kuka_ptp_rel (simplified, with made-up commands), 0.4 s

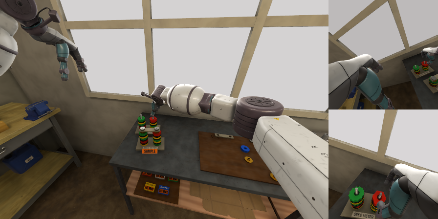R joints 103 9 -96 65 58 -56 81, 910 165 177, 2 29 -96, 99 -13 -2, 36, tips 23 19 142, 23 97 144, 9 54 93. L joints 93 63 -36 102 66 -104 34, 669 462 530, 0 0 -100, -99 -17 0, 119, tips 22 14 152, 30 -130 154, 6 -130 154. Torso joints 524. Base. Camera 172 10 662, 85 9 -52, 10 -99 0

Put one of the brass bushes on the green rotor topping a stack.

R: PTP_REL {A1 1.24, A2 11.23, A3 -0.53, A4 14.28, A5 -2.90, A6 -2.87, A7 5.58}
R: GRIP(26.2)
R: SET_thumb({thumb_x -0.2, thumb_y 4.5, thumb_z -3.5})
R: SET_index({index_x 0.9, index_y -4.3, index_z -5.2})
L: PTP_REL {A1 -0.21, A2 0.18, A3 0.05, A4 -0.12, A5 0.09, A6 0.24, A7 -0.15}
